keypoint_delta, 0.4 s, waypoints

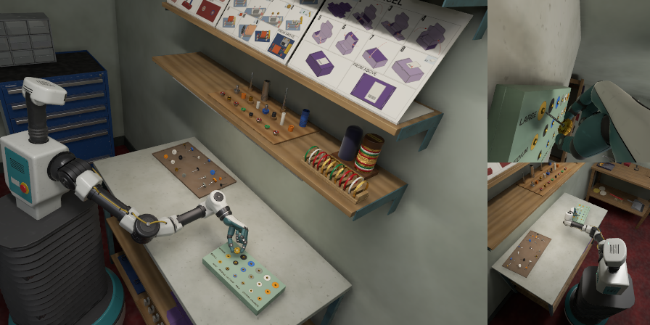R 120 1118 995, 3 54 -84, 100 -2 2, 12, tips 15 27 125, 15 65 126, 6 44 68, -10 41 61, -21 40 55. Base. Camera 1189, 7 57 82, 99 -13 0

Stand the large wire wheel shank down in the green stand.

R499507503513501500489501499t500508498i501492498m500500500r500499501l500500500 B500500500
